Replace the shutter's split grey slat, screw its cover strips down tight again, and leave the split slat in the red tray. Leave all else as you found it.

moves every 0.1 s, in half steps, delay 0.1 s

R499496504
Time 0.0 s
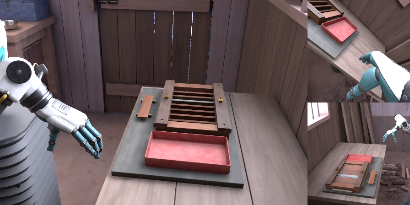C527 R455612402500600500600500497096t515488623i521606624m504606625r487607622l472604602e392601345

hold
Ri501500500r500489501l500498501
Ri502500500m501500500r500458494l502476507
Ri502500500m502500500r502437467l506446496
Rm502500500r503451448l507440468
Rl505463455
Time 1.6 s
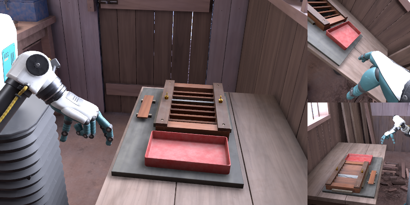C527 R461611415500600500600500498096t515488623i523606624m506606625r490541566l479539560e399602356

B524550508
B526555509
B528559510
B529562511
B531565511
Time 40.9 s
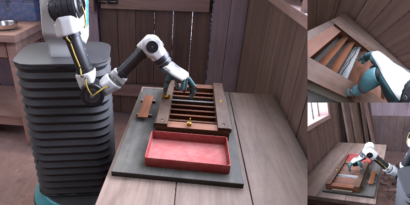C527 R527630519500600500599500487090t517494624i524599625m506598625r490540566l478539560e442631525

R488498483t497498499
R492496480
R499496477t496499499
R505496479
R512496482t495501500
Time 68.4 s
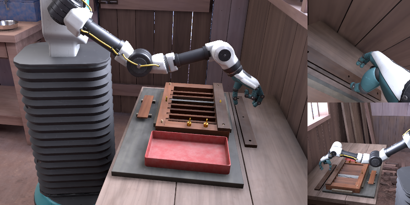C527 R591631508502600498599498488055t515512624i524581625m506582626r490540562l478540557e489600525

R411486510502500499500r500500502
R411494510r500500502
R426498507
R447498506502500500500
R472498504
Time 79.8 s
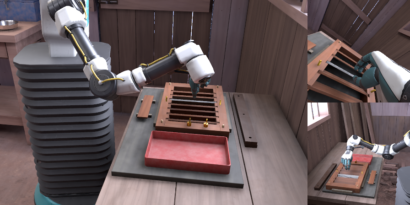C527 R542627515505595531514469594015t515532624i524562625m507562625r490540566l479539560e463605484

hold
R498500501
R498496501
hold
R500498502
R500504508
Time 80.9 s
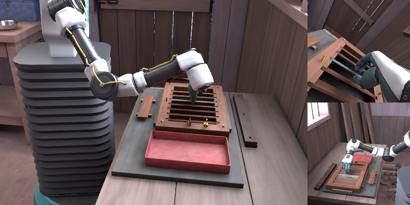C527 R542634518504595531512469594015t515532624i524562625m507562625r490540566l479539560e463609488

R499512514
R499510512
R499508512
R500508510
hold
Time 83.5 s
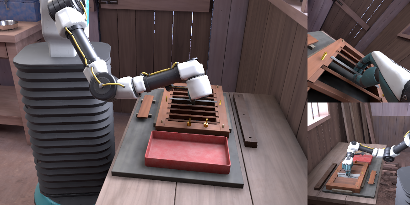C527 R542637519505590544511456589004t515537624i524556626m507556626r490541558l479540553e462608487

R496480483523500497500
R496478483517500498500r500502499
R496474483
R495470485498500500500
R497462493485500503500
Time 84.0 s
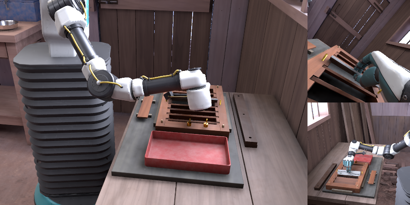C527 R542632515508581559510441580003t515537624i524555625m507555626r490543556l478541551e461605482

R498456500472500504500
R499458504470500503500
R497466503475500502500
R497480503
hold
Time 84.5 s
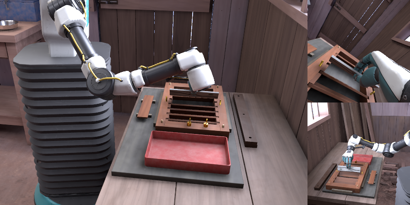C527 R542623513505590543511457590003t515537624i524555625m507555626r490543555l478541551e462602480

hold
R498496501500500500500
hold
R498498501
Re501490506
Re501482513
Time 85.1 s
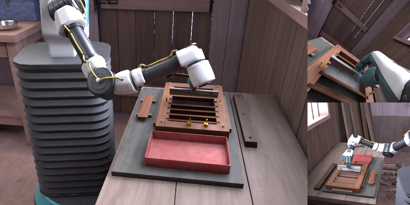C527 R542623513505591541511459590003t515537624i524555625m507555626r490543555l478541551e462602480

Re500474516
Re500474516
Re500474516
R498498501e501476515
R498496501e502482509
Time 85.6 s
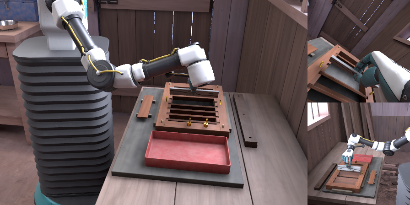C527 R542623513505591541511459590003t515537624i524555625m507555626r490543555l478541551e462597483

R498496501498500500500e501490504
hold
hold
hold
R497494487494500501500
R495492470487500501500
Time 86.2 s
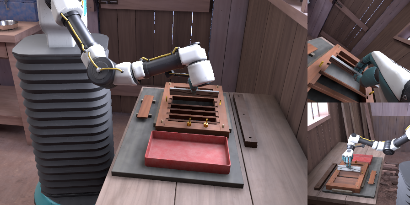C527 R542623513505591540511460591003t515537624i524555625m507555626r490543555l478541551e462595485

R491490444479500503500
R489490425470500503500
R488490411464500504500
R489490409464500504500
R487492407462502503500
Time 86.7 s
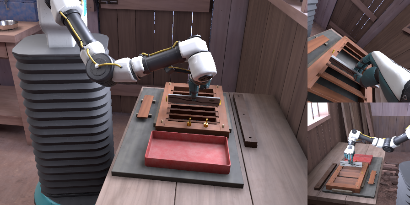C527 R539622495502598518512482598003t515537624i524555625m507555626r490543555l478541551e462590481

R487492407462502503500
R487492408462500505500
R487492407462500505500
R489494409462500505500
R489496407462500503500
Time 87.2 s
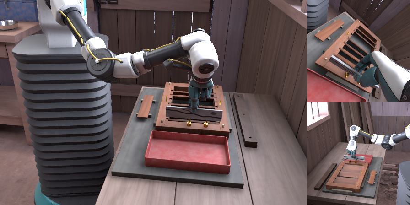C527 R536621469498599486513514598003t515537624i524555625m507555626r490543555l478541551e464585478

R489496409462500503500
R487498408462500503500
R488502413464500504500
R489508423468500505500t501509497i498493497
R493516453479500503500
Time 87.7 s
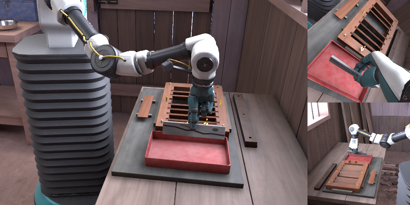C527 R534622445494590457512544589003t515537624i524555625m507555626r490543555l478541551e468582478

R496522483
R498518500
hold
R497498503498500500500
hold
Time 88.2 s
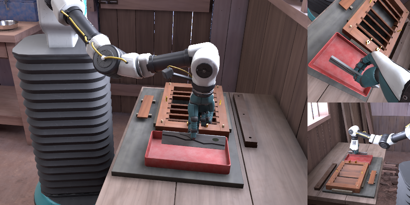C527 R533626440493587451512550586003t515537624i523555625m507555626r490543555l478541551e469583480

hold
R496508499
R495522497
R493532494
R494534492
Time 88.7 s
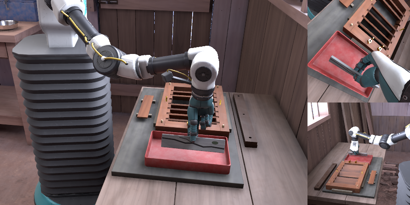C527 R533629439493587450512550586003t515537624i523555625m507555626r490543555l478541551e469583480

R495532495i499495498
R496528499
R497522505
R498518508
R498512508
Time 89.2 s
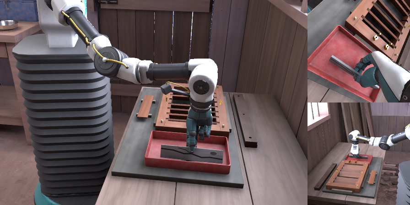C527 R532638438493587450512550586003t515537624i523555625m507555626r490543555l478541551e469585482

R499508506
R497506503
R497502503500500498500
R496500501
hold
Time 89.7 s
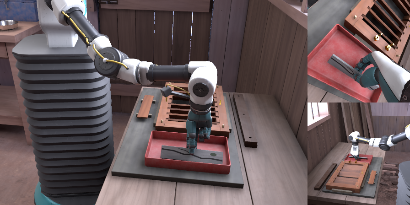C527 R533640439494587450512550586003t515537624i523555625m507555625r490543555l478541551e469586482

hold
R496498501t500505499i500497499m499497499
R496496501t500501500i500500501m500499500
Rt500498500i500502500m500502500
R498494501t500496500i500504500m500504500
R498494510t500493500i500508499m500510499r500499502l500499501
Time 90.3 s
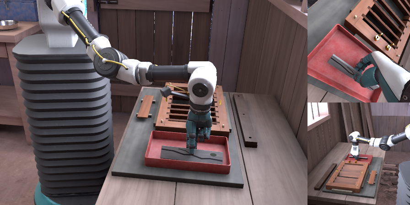C527 R533640439494587450512550586005t515536624i523556626m507556626r490543555l478541551e469586482

R500490518t500493500i500507500r500496503l501498505
R498486524t500497500m500505499r500499505l501498505
R499476522m500501500r500499504l500499503
R498462516r500500506l500500504
R498450508
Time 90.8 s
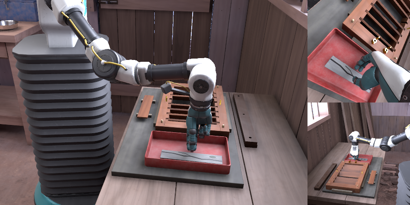C527 R533638443494587450512550586020t515529624i523564625m507565625r490541560l478539556e467587482

R498452501r500500504
R498464501l501500502
R498478501
hold
hold
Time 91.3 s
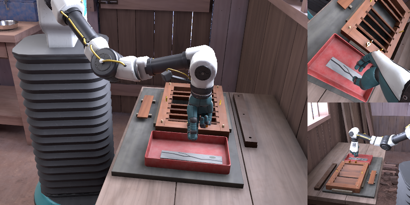C527 R533629443494587450512550586020t515529624i523564625m507565625r490540566l479539560e467586480

hold
R497478503t500487500i500513500m500512500
R496460507500502500500t500484500i500516500m500515500
R490458526503514495500
R481470547506528491500t500494500
R473484561509536490500
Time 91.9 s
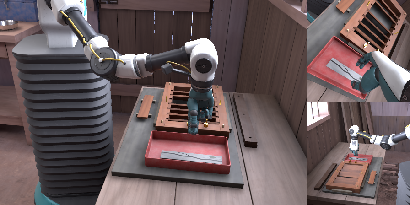C527 R533623445493587451516549586048t515516624i523579625m507578625r490540566l479539560e465585478

R472490565511538490500
R472496567511538488500
R474496568511538488500
R474498568511540488500
R474498566511540488500
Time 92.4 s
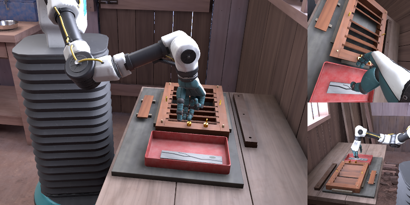C527 R527622461488591461547540579052t515513624i523580625m507580625r490540566l479539560e447586468

R472498565511538488500
R472498565511538488500
R474498566511538488500
R474500568511540488500
R474500568511538488500
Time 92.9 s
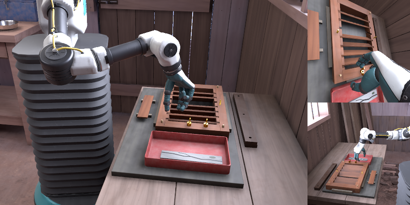C527 R520622478486596474574527561052t515513624i523580625m507580625r490540566l479539560e433575457

R474500568511538488500
R476500566511538488500
R476502566511538488500
R477504564511536490500
R477502560509534490500
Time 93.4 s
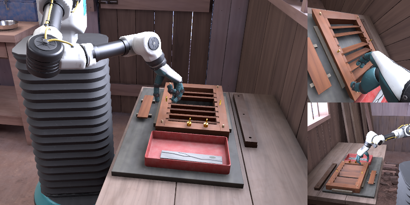C527 R514623495490599487593514535052t515513624i523580625m507580625r490540566l479539560e425572455

R480502557509532490500
R479502555506530491500
R479504553506530491500
R475508552506530493500
R472516549506530493500
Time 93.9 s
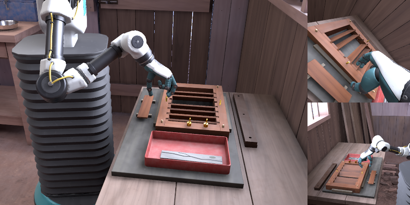C527 R508624509497600496600503508052t515513624i523580625m507580625r490540566l479539560e418609485

R464528539505526495500
R453546524502520499500
R452548511500512500500
R459538507
R474522504498502500500
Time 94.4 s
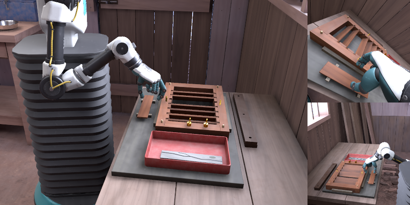C527 R499632517500600500599500488052t515513624i523580625m507580625r490540566l479539560e404621518

hold
hold
hold
hold
hold
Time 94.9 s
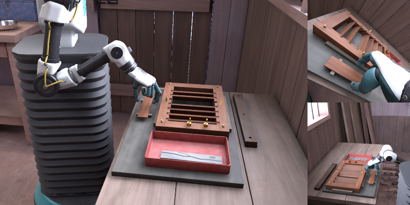C527 R496636517500600499599500487052t515513624i523580625m507580625r490540566l479539560e399620521

hold
R501498504
R503500505
hold
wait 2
R500506502
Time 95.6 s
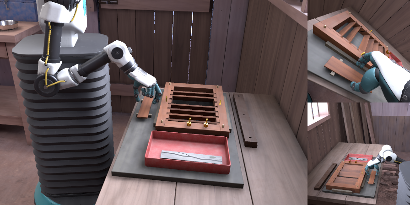C527 R496636518500600499599500487052t515513624i523580625m507580625r490540566l479539560e400620522

R500514502
R500520502
R500518502
R499518504
R499514504
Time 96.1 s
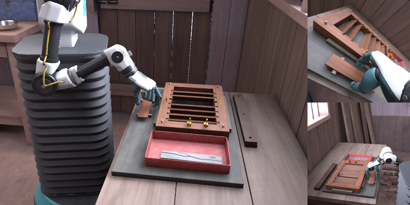C527 R496640518500600499599500487052t515513624i523580625m507580625r490540566l479539560e398620522

R501508502
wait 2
R500498502
hold
Rt500506500i500495500m500495500
hold
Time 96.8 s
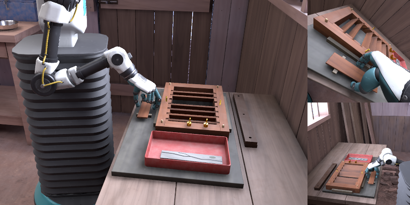C527 R496642518500600499599500487051t515514624i523580625m507580625r490540566l479539560e396620523

Ri500495500m500495500
Rt500504500i500495500m500495500
Ri500495500m500495500
Rt500503500i500495500m500495500
Rt500501500i500499500m500499500
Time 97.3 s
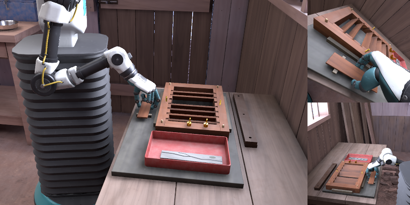C527 R496642518500600499599500487038t515519624i523572625m507572625r490540566l479539560e396620523

Rt500506499i500499499m499498499r500500499l500500499
Rt501511498i500497499m499497498r500500497l500500497
Rt501512498i500495499m500495498
Rt501512498i499494499r500500497l501500497
Rm500494499r500500497
Rr500500497l501501498
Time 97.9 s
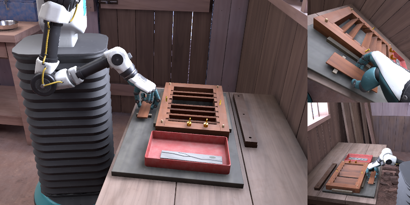C527 R496642518500600499599500487036t515521624i524572625m507572625r490540562l479539556e396620523

Rr500500497l500500498
R501488502502498500500
R501474502r500501497l500500498
R510460500
R525450500
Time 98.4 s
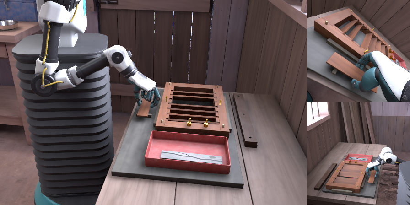C527 R496639518500600500599500488036t515521624i523572625m506571625r490541558l479540553e397620521

R541444500500494500500t500511498r499501498l500501499
R556444499500484500500
R559456504500474502500
R553474512500468502500r500502499l500501499
R549486520500464500500
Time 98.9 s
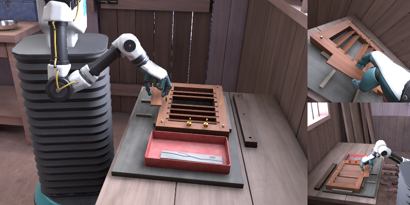C527 R507627517499600500600501501036t515521624i523571625m506571625r490542556l478541552e414621511

R546492523500462498500
R545494525500460498500
R543494525500460498500
R544494523500460500500
R542494520500460500500
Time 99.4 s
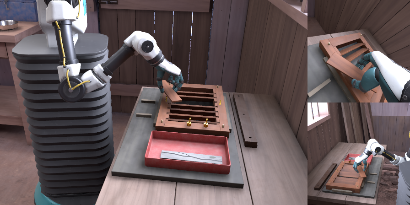C527 R519626523500600500594500534036t515521624i523571625m506571625r490543556l478542551e428619505

R541496520500462500500
R539496519500462498500
R537496519502460499500
R536496515500460500500
R534496512500462500500
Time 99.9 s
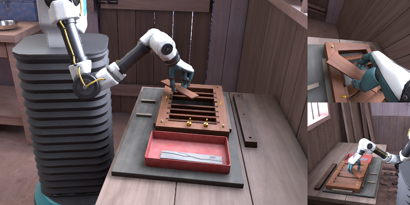C527 R529626527499600500576500565036t515521624i523571625m506571625r490543556l478542551e442616504

R532498512500462498500
R531498509500462498500
R529498507500460500500
R529498507500460500500
R529498507500462500500
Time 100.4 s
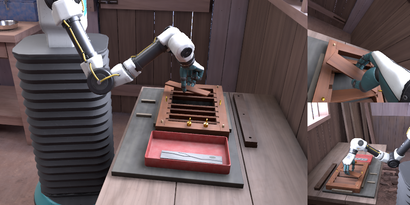C527 R538626529499600500550500587036t515521624i523571625m506572625r490543556l478542551e455611506

R525502508500462500500
R519508507500460500500
R513516505500464500500
R505522503500470498500
R500520502500478498500
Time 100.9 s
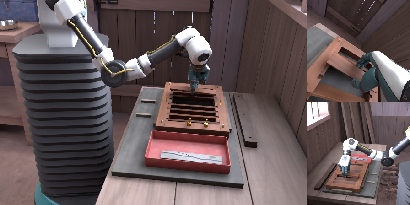C527 R544629530499600500519500598036t515521624i523571625m506572625r490543556l478542551e467605511

hold
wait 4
R498496501
hold
hold
R496504499
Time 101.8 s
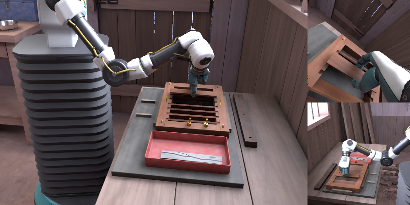C527 R543632530500600500512500599036t515521624i523571625m506572625r490543556l478542551e468605512

R497510497
R498514500
R498510501
R498504501
hold
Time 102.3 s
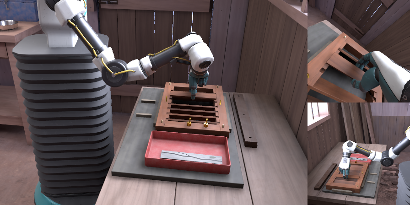C527 R543635529500600500512500599036t515521624i523571625m506571625r490543556l478542551e468605512

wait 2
Rt500506499i500497500m500497499
Rt499500500i500499500m500499500
R498494501t500498500i500502500m500502500
Rt500496500i500504500m500504500
R498494500511500498500i500504500m500504500
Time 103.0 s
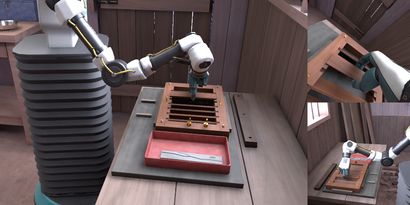C527 R543635529500600500512500599039t514519624i523572625m506572626r490543556l478542551e467605512

R499496498521500499500m500504500r500499501l500500501
R498496491530500497500i500502500r500498504l500499504
R496494491534500496500r500499503l500499503
R496496491536500494500r500498506l501498505
R497498493538500495500r500500504l500500503
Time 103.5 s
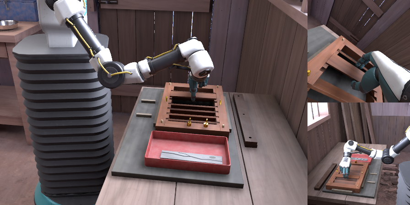C527 R543634528502598518512482598046t515516624i523577625m506578626r490542559l478541554e465604503

R497502493538502497500r500500504l500500503
R497502495538502497500r500500502
R498502500536500496500r500500502l501500501
R499500504534500496500l501500501
R499496512526500496500r500499501
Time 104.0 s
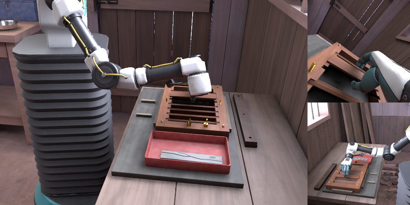C527 R543635528506587549511451586047t515516624i523577625m506578626r490541564l478540558e463601495

R499494514519500496500r500499501l500499501
Rr500499501
hold
hold
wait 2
R498494501t500505500i500495500m500495500
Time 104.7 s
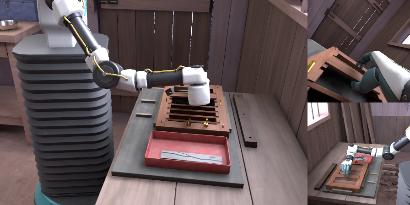C527 R544634530508579561509439578047t515516624i523577625m506578626r490540566l478539559e464600495

R496492499
R497490497t500505500i500495500m500495500
R497490495t500504500i500495500m500495500
R497488497t500504500i500495500m500495500
R499488498t500504500i500495500m500495500
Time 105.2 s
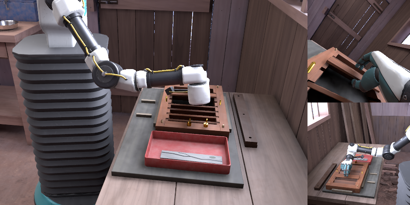C527 R543633529507579561510439578033t515522624i523570625m506570626r490540566l478539559e463600494

R498490500t500504500i500495500m500494500
R498490500t500504500i500495500m500494500
Rt500505500i500495500m500494500
R498492501t500505500i500495500m500494500
R498492501t500505500i500495500m500494500
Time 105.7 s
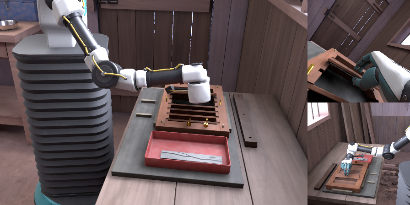C527 R543631529507579561509439578019t515528624i523562625m506561626r490540566l478539559e463600493

Rt500505500i500495500m500494500
Rt500505500i500495500m500494500
R498496501t500505500i500494500m500494500
R498494501t500501500i500494500m500499500
R497492503t500504499i500499499m500497498
